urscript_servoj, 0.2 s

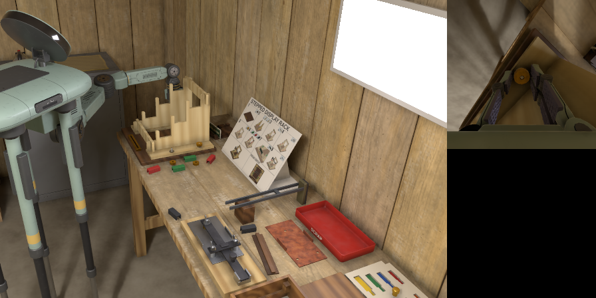R joints -19 101 94 56 71 91 -35, 866 -137 57, -6 -12 -99, -3 -99 12, 35. Torso joints 609. Base. Camera -982 -1281 1051, 80 37 -48, 44 -90 4
servoj([-0.3258, 1.7669, 1.6434, 0.9718, 1.2387, 1.5961, -0.6167])
rq_move(181)
set_torso([0.609])
set_base([0.000, 0.000, 0.0000])

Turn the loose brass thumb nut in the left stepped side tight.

servoj([-0.3178, 1.7839, 1.6787, 0.9623, 1.2064, 1.5875, -1.0691])
